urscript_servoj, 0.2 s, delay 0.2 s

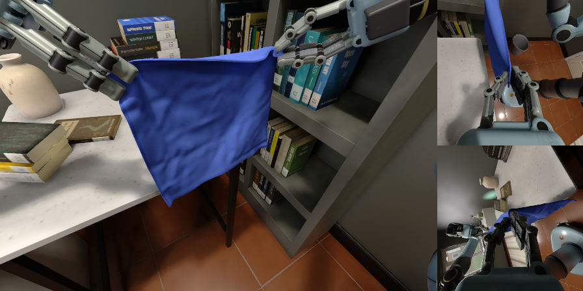R joints 32 -10 102 54 -108 -152, 498 10 1007, 7 87 -50, 12 -50 -86, 3. L joints 4 60 138 -86 73 -9, 340 190 1004, 17 -71 -68, -84 -47 28, 3. Torso joints 417. Head 15 42. Camera 155 22 1100, 72 19 -67, 26 -97 0
servoj([0.5547, -0.1710, 1.7807, 0.9463, -1.8794, -2.6446]) # right
rq_move(249) # right
servoj([0.0760, 1.0403, 2.4055, -1.5057, 1.2654, -0.1497]) # left
rq_move(249) # left
set_torso([0.417])
set_head([0.2615, 0.7322])

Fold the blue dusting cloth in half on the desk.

servoj([0.4843, -0.1595, 1.7352, 0.9176, -1.8454, -2.7109]) # right
rq_move(255) # right
servoj([-0.0551, 0.9524, 2.4112, -1.6670, 1.2645, -0.1306]) # left
rq_move(255) # left
